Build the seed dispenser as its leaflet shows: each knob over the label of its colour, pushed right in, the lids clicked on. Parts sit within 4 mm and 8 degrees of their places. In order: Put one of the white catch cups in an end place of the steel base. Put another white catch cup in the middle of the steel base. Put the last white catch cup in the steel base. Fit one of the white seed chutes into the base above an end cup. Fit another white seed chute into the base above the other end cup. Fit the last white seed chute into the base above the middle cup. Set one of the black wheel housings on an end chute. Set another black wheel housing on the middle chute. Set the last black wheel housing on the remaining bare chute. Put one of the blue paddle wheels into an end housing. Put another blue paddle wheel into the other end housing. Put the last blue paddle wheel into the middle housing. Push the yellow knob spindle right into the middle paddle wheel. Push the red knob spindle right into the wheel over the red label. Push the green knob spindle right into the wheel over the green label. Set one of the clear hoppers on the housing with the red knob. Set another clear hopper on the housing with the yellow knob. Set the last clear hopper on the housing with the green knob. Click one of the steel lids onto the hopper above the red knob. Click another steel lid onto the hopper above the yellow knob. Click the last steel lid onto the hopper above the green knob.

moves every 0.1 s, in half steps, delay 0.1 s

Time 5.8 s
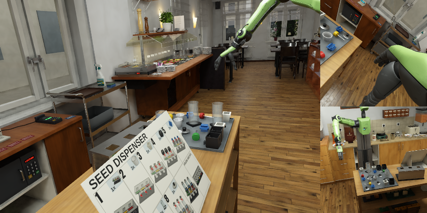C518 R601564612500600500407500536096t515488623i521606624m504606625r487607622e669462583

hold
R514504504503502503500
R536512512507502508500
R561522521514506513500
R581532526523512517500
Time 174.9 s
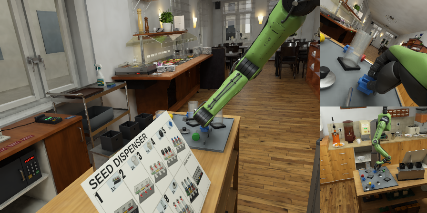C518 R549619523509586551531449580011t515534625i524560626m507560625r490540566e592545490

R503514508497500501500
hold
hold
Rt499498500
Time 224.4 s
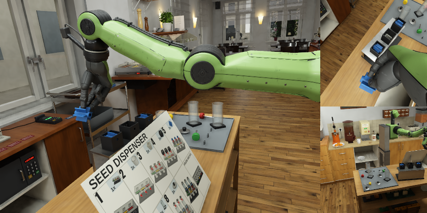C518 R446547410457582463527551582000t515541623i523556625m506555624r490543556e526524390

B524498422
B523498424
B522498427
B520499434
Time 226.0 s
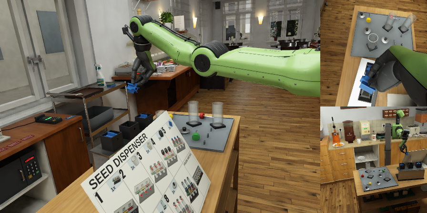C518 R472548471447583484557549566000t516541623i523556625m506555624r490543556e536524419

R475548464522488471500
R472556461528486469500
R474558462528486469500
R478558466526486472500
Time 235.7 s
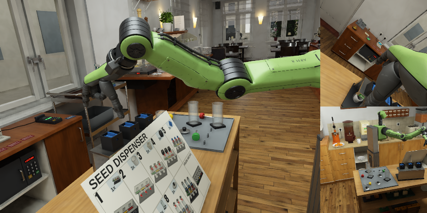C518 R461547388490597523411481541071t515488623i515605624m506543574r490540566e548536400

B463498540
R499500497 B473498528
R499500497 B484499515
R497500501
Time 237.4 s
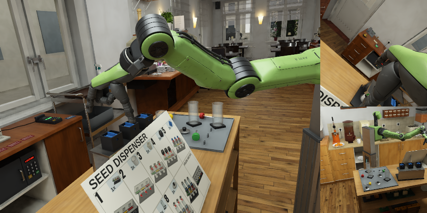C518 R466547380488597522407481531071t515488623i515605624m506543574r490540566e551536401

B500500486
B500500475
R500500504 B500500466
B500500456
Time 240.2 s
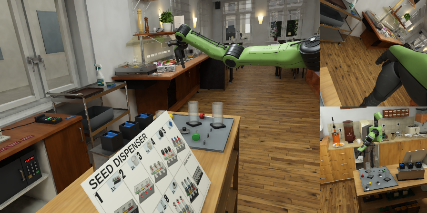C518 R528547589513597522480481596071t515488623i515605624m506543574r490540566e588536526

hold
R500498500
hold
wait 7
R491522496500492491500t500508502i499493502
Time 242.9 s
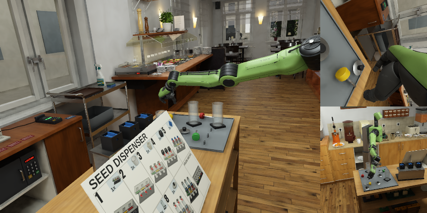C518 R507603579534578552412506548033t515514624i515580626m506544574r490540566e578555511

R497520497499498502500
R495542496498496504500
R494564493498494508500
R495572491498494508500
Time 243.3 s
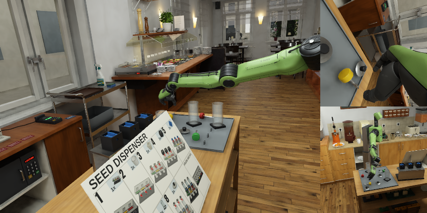C518 R507607578532579552412505547034t515513624i515580626m506544574r490540566e578556510

R499568493498492508500
R501558494498492508500
R502542496499494506500
R502530496500496504500
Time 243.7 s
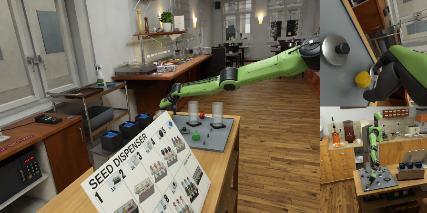C518 R506621577525581553409500542034t515513624i515580626m506544574r490540566e577560507

R503514499
R500504500499500502500
hold
hold
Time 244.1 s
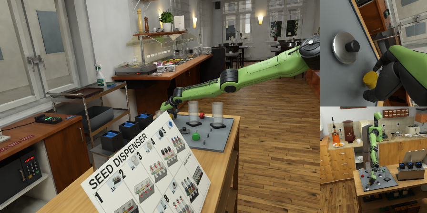C518 R506625577522582553409498541034t515513624i515580626m506544574r490540566e577561506

Rt500504500i500496500
Rt500505500i500495500
Rt500505500i500495500
Rt500504500i500495500
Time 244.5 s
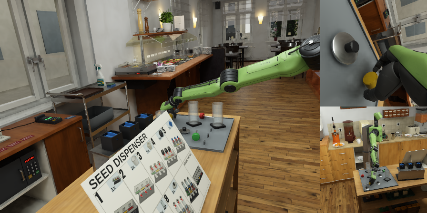C518 R506625577522582553409498541028t515517624i515576626m506544574r490540566e577561506

Rt500504500i500494500
Rt500504500i500494500
Rt500504500i500494500
Rt500504500i500497500
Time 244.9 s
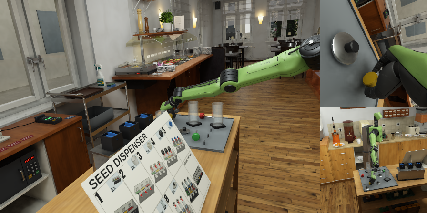C518 R506625577522582553409498541021t515521625i515571626m506543574r490540566e577561506

Ri500495499
Rt500508499i501491498m500500498r500500498
R500498500t501511498i502488497m500500497r500500497
R500486500501502498500t501512497m500500497
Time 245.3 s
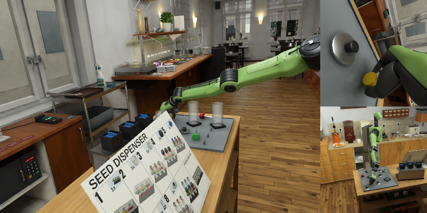C518 R506625577522582553409498541020t515521625i515569626m506544573r490540565e577561506

R499468502500504496500t501514497i501487497m500500497r500500497
R497444501502506492500m500500497r500500497
R496422498502508490500t501513497m500500497
R493410492502508492500m500500497r500500497
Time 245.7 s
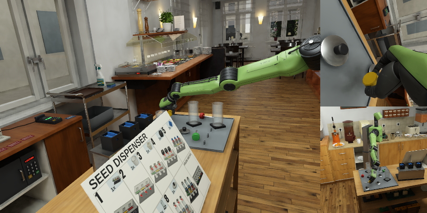C518 R505614577528580553410502544019t515522624i515569625m506544568r490540561e577559508

R488404483500506496500
R480408467501502498500m500500497r500501497
R473416453504498502500
R467432432508494510500
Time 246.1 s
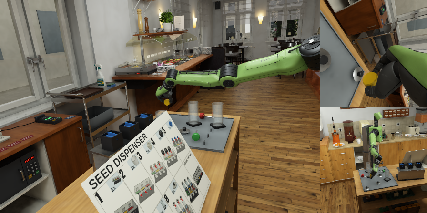C518 R502598572530580552411503546019t515522624i515569625m506544565r490541558e577556510

R464446415512490517500m500501498r500501499
R464462396514482522500
R468470382516474527500
R477478373514466531500t500512498r499501499
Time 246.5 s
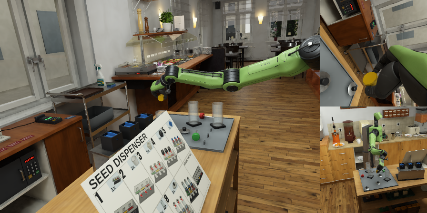C518 R494587554515577562408488537019t515522624i514569625m506545563r490542557e581562511

R486478373511460534500
R492478373507456532500
R497478373502452529500
R498478374499450526500
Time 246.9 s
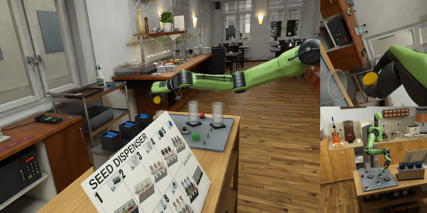C518 R490582528479571567407465508020t515522625i515568625m506545563r489543556e591567519

R503478374495450524500
R509478374490448522500
R513478376487448518500
R516480378484448515500
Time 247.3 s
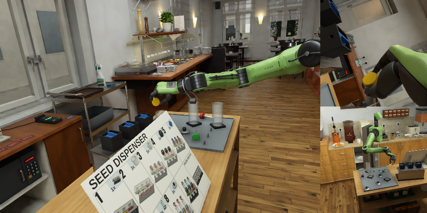C518 R491577499443567547418448475020t515522625i515568625m506545563r489543556e598561527

R519484377482448511500
R521498378481444509500
R523512383481442507500
R523524392481444509500
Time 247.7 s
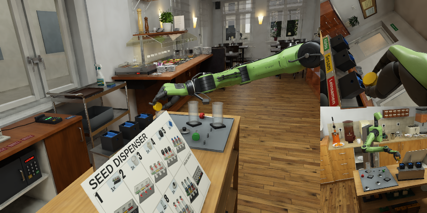C518 R495576472426566513436439454020t515522625i515568625m506545563r489543556e600561528

R524528403480448511500
R522528418479454512500
R520526432481462513500
R513522447482472516500
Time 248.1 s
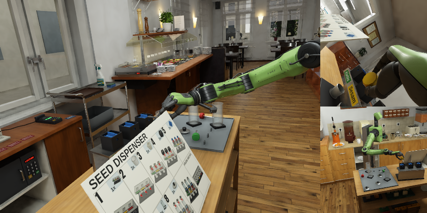C518 R499581455423561483456428446020t515522625i515568625m506545563r489543556e602570525

R501520459482482516500
R482522468484494517500
R462528474485504517500
R454528475489508515500
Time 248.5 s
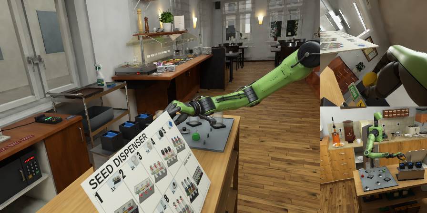C518 R496586446417547468471417452020t515522625i515568625m506545563r489543556e604588511

R457524478491508511500
R474514486495506506500
hold
hold
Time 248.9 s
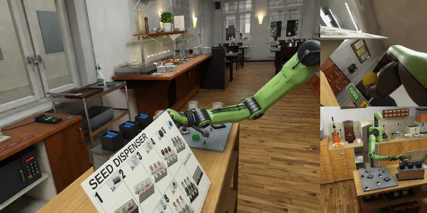C518 R490589443414541470474413457020t515522625i515568625m506545563r489543556e602595500

hold
hold
hold
hold
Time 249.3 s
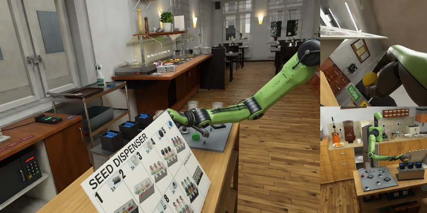C518 R490589443414541470474414457020t515522625i515568625m506545563r489543556e602595500

R500500500
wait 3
R492498503499500502500
R485498509497500503500
R488498508
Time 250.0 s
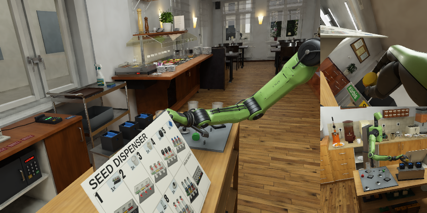C518 R489589443413540470475413458020t515522625i515568625m506545563r489543556e602595500

hold
hold
hold
R496498500499500502500
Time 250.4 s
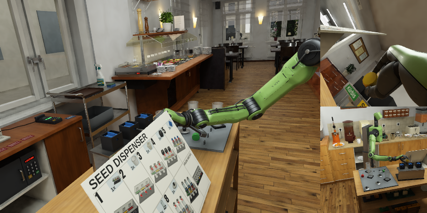C518 R488589444413539470475413459020t515522625i515568625m506545563r489543556e601594499

R492500503
R492500503
R494500504497500501500
R494498504
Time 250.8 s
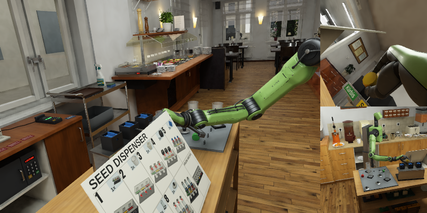C518 R486589445413538469476412460020t515522625i515568625m506545563r489543556e600594499

R494500504t499513497
hold
R497500501500500500500
hold
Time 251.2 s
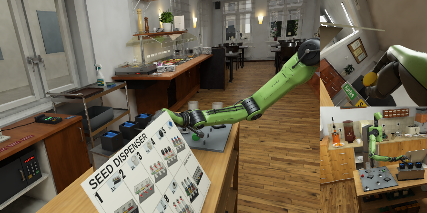C518 R485589445413538469476411460020t514522624i515568625m506545563r489543556e600594498

hold
hold
R496500505499500502500
R490500508497500503500t501513497
R485500509494500504500
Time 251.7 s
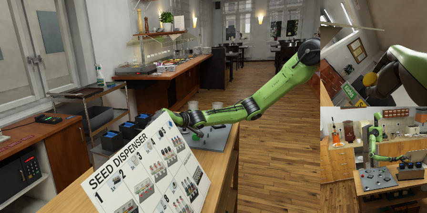C518 R485589446412537469476411461020t514522624i515568625m506545563r489543556e599594498

R485500509
R485500509497500503500
R487500509496500505500
R488500508494500504500
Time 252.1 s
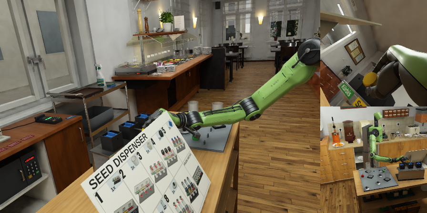C518 R482589448412534468478409464020t514522624i515568625m506545563r489543556e597594496

R486500507495500502500
R486500507495500502500
R488500508497500503500
R488500508497500503500t502513497
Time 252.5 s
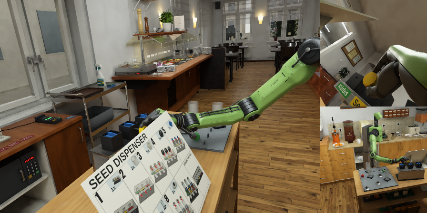C518 R479589450411530466481407468020t514522624i515568625m506545563r489543556e595593494

R488500508497500503500
R488500508495500502500
R490502507495500502500
R490502507496500505500
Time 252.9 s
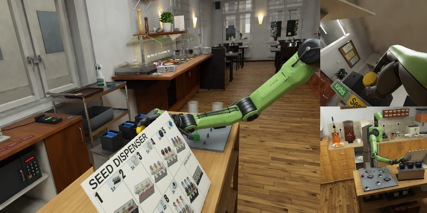C518 R476589451410528465482406471020t515522624i515568625m506545563r489543556e593593492

R490500507496500505500
R489500506497500503500
R491500505495500502500
hold
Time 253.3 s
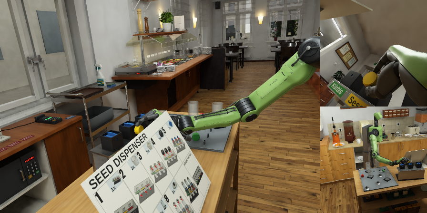C518 R474589453410524465485405473020t515522624i515568625m506545563r489543556e590592490

R497500501
hold
hold
Rt501510498i502491498
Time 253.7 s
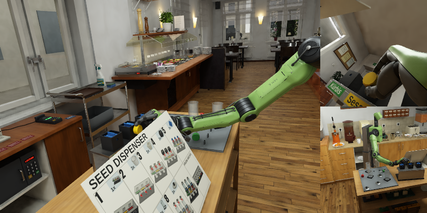C518 R474589453410524464485404475020t515522624i515568625m506545563r489543556e590592489

Rt500503500i500497500
Rt500499500i500501500
Rt500498500i500502500
Rt500497500i500503500
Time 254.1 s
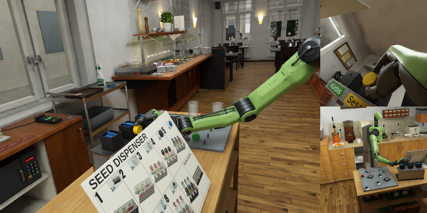C518 R474589453410524464485404475022t515520624i514570626m506545563r489543556e590592489

Rt500496500i500504500
Rt500493500i500509500m500499505r500498504
Rt500496500i500507500m500500506r500499505
Rm500500506r500500506
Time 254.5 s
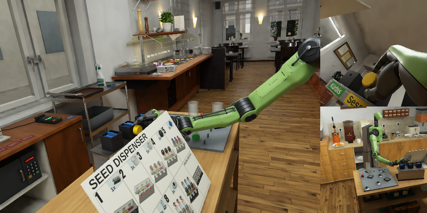C518 R474589453410524464485404475031t514515624i515577626m507544566r489542558e590592489

Rm500500506r501499506
R502500501m500499505
R513496506503496499500r501499503
R524492511504494500500
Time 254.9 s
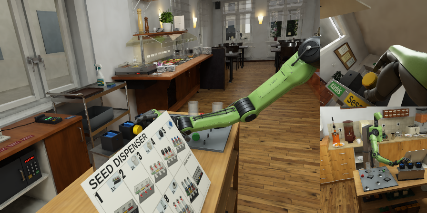C518 R474589453410524464485404474032t514514624i515579626m506543573r490540565e590592489

R536490518505490498500r500500501
R542488524508486497500
R541490525508486497500
R536494532508486497500
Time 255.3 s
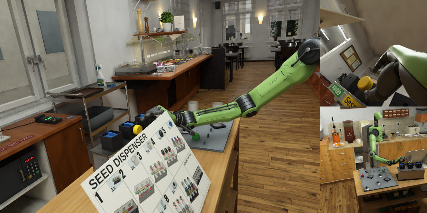C518 R482587458414528458486406468032t514514624i515579626m506543574r490540566e596589502

R537500550512484497500
R542504572517482497500
R546506592521478492500
R550506602524476487500
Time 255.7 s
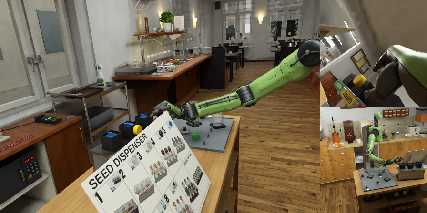C518 R490588468420534451488410458032t514514624i515579626m506543574r490540566e599583512

R554504608528474482500
R557504612530474478500m500500501
R557502612531476475500
R558500613532478468500
